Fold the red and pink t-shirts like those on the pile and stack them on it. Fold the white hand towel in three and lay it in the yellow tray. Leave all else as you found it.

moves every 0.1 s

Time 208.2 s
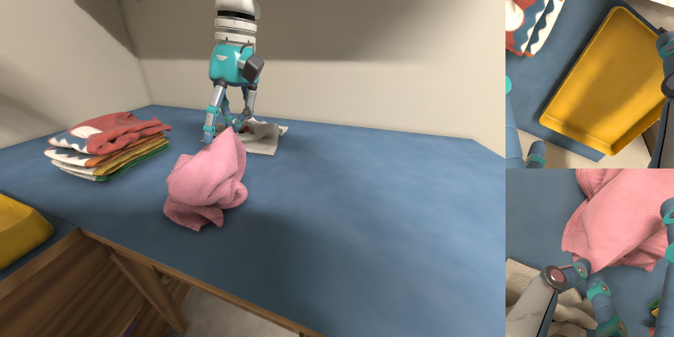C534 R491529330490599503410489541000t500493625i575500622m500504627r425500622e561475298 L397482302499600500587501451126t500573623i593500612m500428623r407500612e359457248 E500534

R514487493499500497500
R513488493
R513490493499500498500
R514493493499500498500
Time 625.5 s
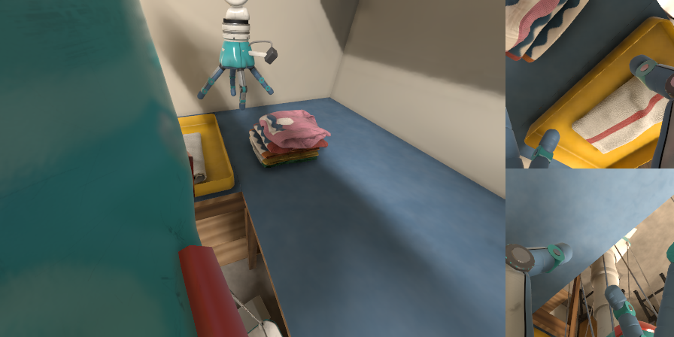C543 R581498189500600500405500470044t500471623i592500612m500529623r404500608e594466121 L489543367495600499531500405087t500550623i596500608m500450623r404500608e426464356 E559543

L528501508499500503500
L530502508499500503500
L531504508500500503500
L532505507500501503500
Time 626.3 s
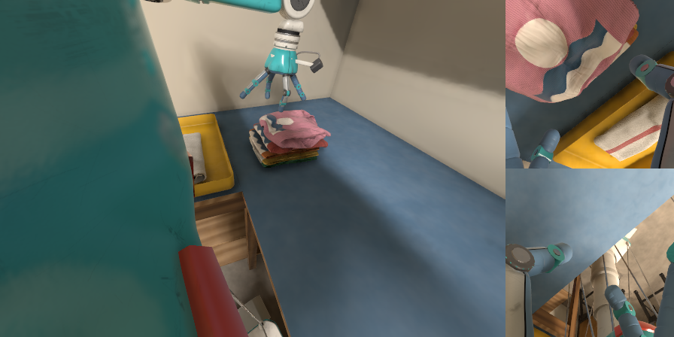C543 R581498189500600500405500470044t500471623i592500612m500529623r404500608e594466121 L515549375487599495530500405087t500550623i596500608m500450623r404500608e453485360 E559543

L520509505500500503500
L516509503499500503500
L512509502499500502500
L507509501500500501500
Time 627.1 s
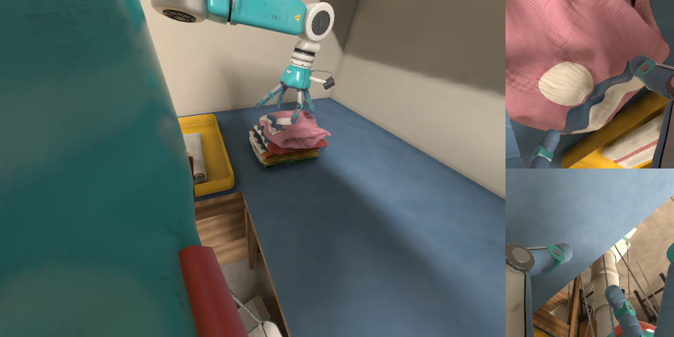C543 R581498189500600500405500470044t500471623i592500612m500529623r404500608e594466121 L524558377482598494531500405087t500550623i596500608m500450623r404500608e467491358 E559543

L502513500
L501514500
L500514500
L500515500
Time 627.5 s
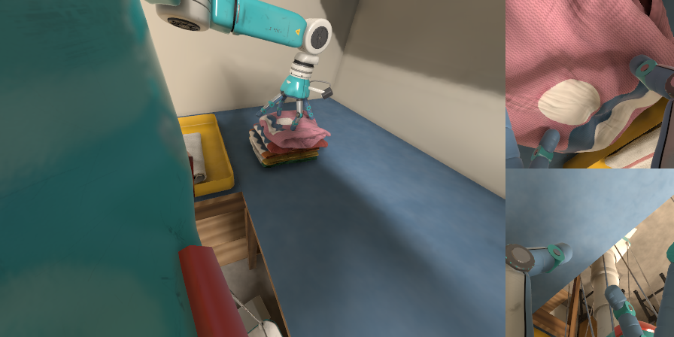C543 R581498189500600500405500470044t500471623i592500612m500529623r404500608e594466121 L525565377482598494531500405087t500550623i596500608m500450623r404500608e469494357 E559543

L500514500
L500509499
hold
hold
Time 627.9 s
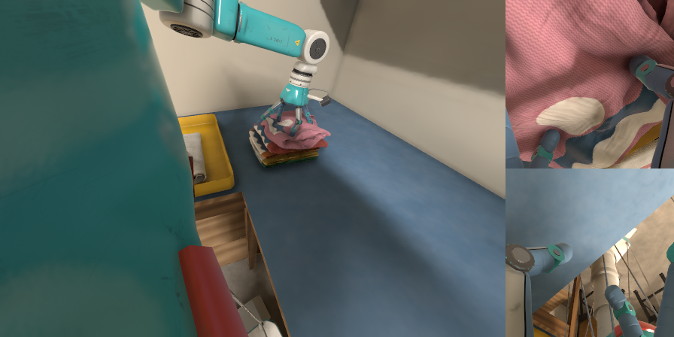C543 R581498189500600500405500470044t500471623i592500612m500529623r404500608e594466121 L525569377482598494530500405087t500550623i596500608m500450623r404500608e470496356 E559543

hold
hold
hold
hold
hold
hold
hold
Lm500499500
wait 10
L498499500500501500500
L496499500
L494499500500502500500
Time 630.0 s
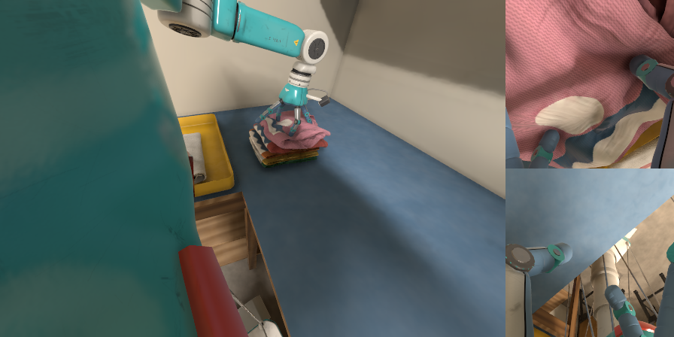C543 R581498189500600500405500470044t500471623i592500612m500529623r404500608e594466121 L524569377482598495529500404088t500550623i596500608m500449623r404500608e469496356 E559543

L493499500499503500500
L492499500499503500500
L492498499499503500500
L492498499499503500500
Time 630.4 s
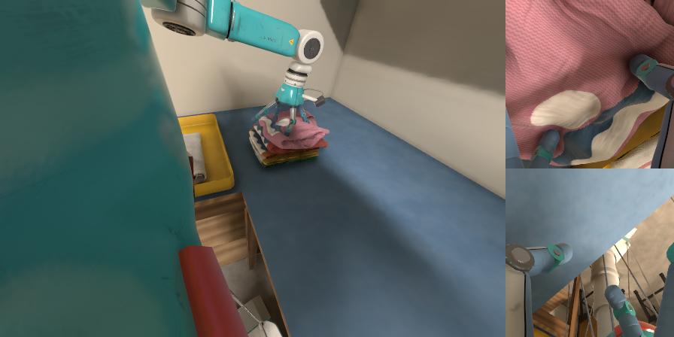C543 R581498189500600500405500470044t500471623i592500612m500529623r404500608e594466121 L521569377482598494525499403088t500550623i596500608m500449623r404500608e466496357 E559543

L493499500m500500501
L494499500500502500500
L495499500500502500500m500501500
hold
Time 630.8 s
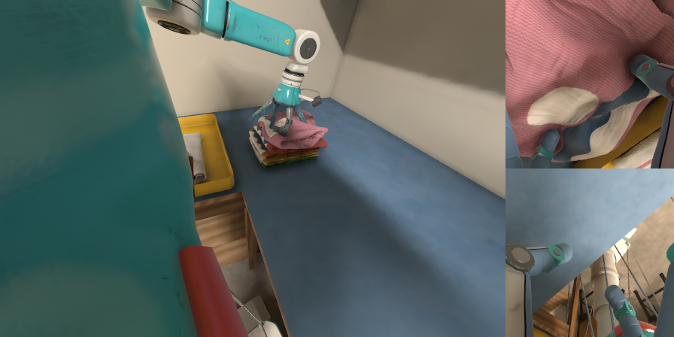C543 R581498189500600500405500470044t500471623i592500612m500529623r404500608e594466121 L519569377482598494522499402088t500550623i597500608m500449624r404500608e464495357 E559543

Lt500497500m500504499
Lt500492500i497500502m500510500r504500503
Lt500491500i494500505m500511500r505500504
Lm500507500r505500504
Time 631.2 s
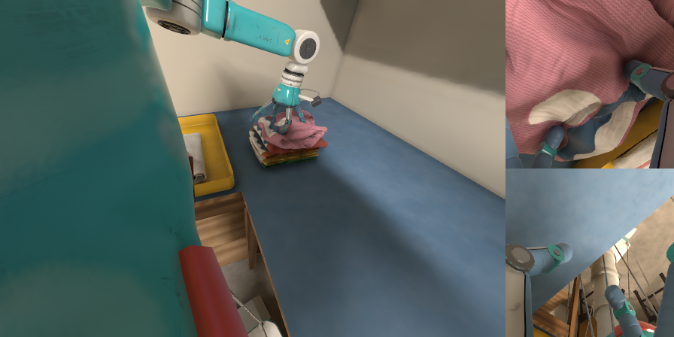C543 R581498189500600500405500470044t500471623i592500612m500529623r404500608e594466121 L519569377482598494522498402072t500543623i594500611m500458623r407500611e464495357 E559543

Lt500494499i495500504m500505499r505500504
Lt500495500i495500504r505500504
hold
Li497500502m500502500r501500501
Li499500500r499500499
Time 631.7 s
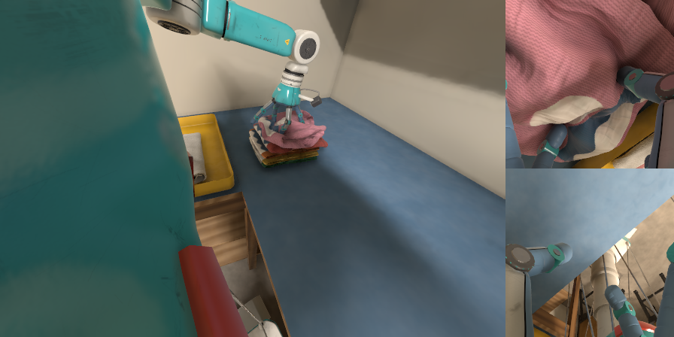C543 R581498189500600500405500470044t500471623i592500612m500529623r404500608e594466121 L519569377482598494522498402064t500538623i590500614m500461622r412500615e464495357 E559543

Lt500499500i501500499r497500498
Li502500498r496500497
Li502500499
Li502500499r498500498
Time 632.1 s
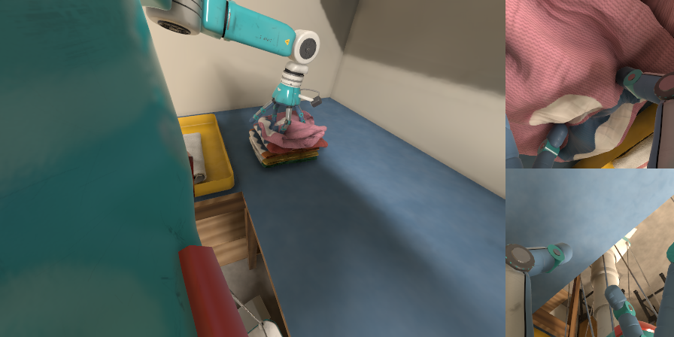C543 R581498189500600500405500470044t500471623i592500612m500529623r404500608e594466121 L519569377482598494522498402063t500537623i593500611m500461623r408500612e464495357 E559543

Li501500499r498500498
Li501500499
Li501500499
Lr499500499
Lr499500499
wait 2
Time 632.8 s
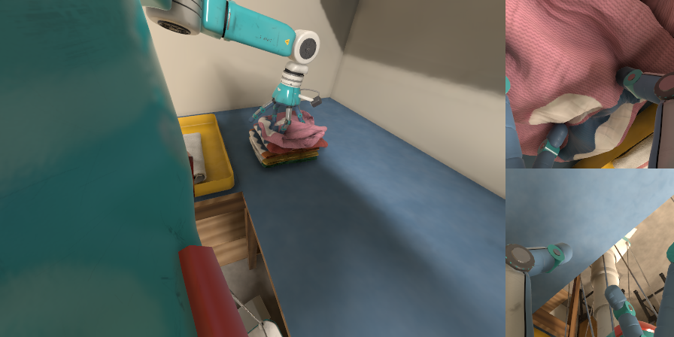C543 R581498189500600500405500470044t500471623i592500612m500529623r404500608e594466121 L519569377482598494522498402063t500537623i593500611m500461623r406500610e464495357 E559543

Li502500498
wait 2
L499493499t500501501m500499501r499500500
L499488499t500510501m500491501r499500499
L500485500t500520501i502500498m500481501r499500499
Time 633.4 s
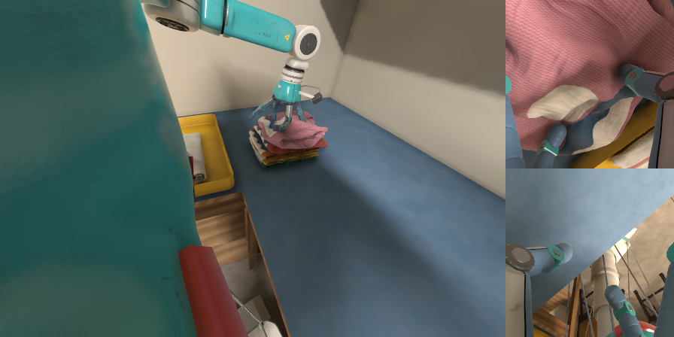C543 R581498189500600500405500470044t500471623i592500612m500529623r404500608e594466121 L519567377482598494522498402067t500540624i592500612m500459623r405500609e463494357 E559543

L500484500t500522500m500479500r499500499
L500483500t500515499
L500483500i502500498
L500482500i502500498
